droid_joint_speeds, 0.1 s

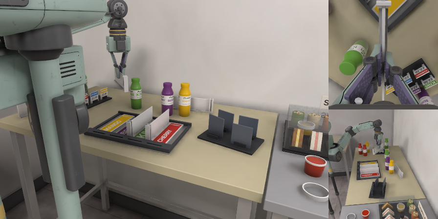R joints -71 110 67 100 -114 -107 94, 660 129 1020, 1 1 -100, -76 65 0, 3. Torso joints 592. Base. Camera -177 -479 1241, 84 41 -34, 44 -90 1

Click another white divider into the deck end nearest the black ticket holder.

[-0.55, -0.22, -0.05, 1.01, -0.14, 0.31, 1.20, 1.00, 0.009, 0.000, 0.000, 0.00]
